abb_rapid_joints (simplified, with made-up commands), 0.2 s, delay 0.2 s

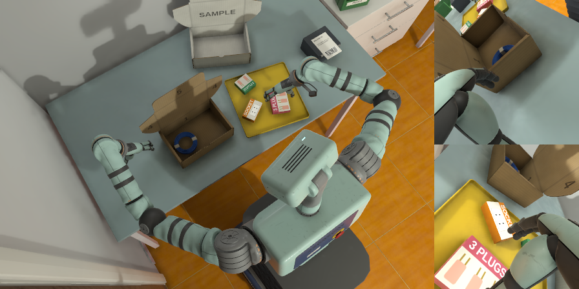R joints 33 71 -22 107 113 -73 -13, 479 -282 853, 1 1 -100, 46 89 1, 81, tips 13 -13 102, 18 92 103, 3 92 104. L joints 59 42 -5 66 125 -142 -13, 572 320 897, -7 17 -98, -7 98 18, 81, tips 13 27 93, 18 -106 94, 4 -105 95. Torso joints 194. Base. Camera 23 306 2256, 29 -18 -94, -58 -82 -2
T_ROB_R: MoveAbsJ [32.9,70.8,-22.3,107.1,113.3,-72.8,-13.4], v10, fine, tool0;
T_ROB_R: g_MoveTo 80.6;
T_ROB_R: Set_thumb [12.8,-13.4,101.6];
T_ROB_R: Set_index [18.0,91.7,102.8];
T_ROB_R: Set_middle [3.5,92.3,104.0];
T_ROB_L: MoveAbsJ [59.2,42.0,-5.3,65.8,125.1,-142.0,-13.0], v10, fine, tool0;
T_ROB_L: g_MoveTo 80.6;
T_ROB_L: Set_thumb [13.1,26.5,92.9];
T_ROB_L: Set_index [17.9,-105.5,93.8];
T_ROB_L: Set_middle [3.8,-105.1,95.4];
Set_torso [194.4];
Set_base [0.0,0.0,0.0];

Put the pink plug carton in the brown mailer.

T_ROB_R: MoveAbsJ [31.9,71.6,-21.6,106.4,114.7,-73.2,-15.5], v20, fine, tool0;
T_ROB_R: Set_thumb [12.9,-13.5,101.5];
T_ROB_R: Set_index [18.0,91.5,102.3];
T_ROB_R: Set_middle [3.5,92.6,104.0];
T_ROB_L: Set_thumb [13.0,26.4,92.9];
T_ROB_L: Set_index [18.1,-104.9,93.8];
T_ROB_L: Set_middle [3.7,-105.3,95.3];
Set_base [0.1,-0.2,0.0];
